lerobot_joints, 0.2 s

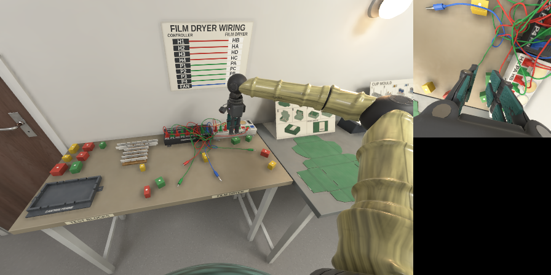R joints 108 58 76 102 98 90 -43, 742 -353 145, 0 -2 -100, 100 -8 0, 29. Torso joints 598. Base. Head -17 38. Camera 133 -26 610, 75 -23 -61, -29 -96 0
{"j1.pos": 107.8, "j2.pos": 58.2, "j3.pos": 75.5, "j4.pos": 101.8, "j5.pos": 98.4, "j6.pos": 89.7, "j7.pos": -42.9, "grip.pos": 26, "t1.pos": 598.2, "forward.pos": 0.0, "left.pos": 0.0, "turn_left.pos": 0.0, "pan.pos": -16.9, "tilt.pos": 37.9}

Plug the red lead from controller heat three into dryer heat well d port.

{"j1.pos": 107.1, "j2.pos": 59.4, "j3.pos": 76.2, "j4.pos": 100.1, "j5.pos": 96.9, "j6.pos": 89.9, "j7.pos": -64.0, "grip.pos": 26, "t1.pos": 598.1, "forward.pos": 0.0, "left.pos": 0.0, "turn_left.pos": 0.0, "pan.pos": -16.8, "tilt.pos": 37.9}
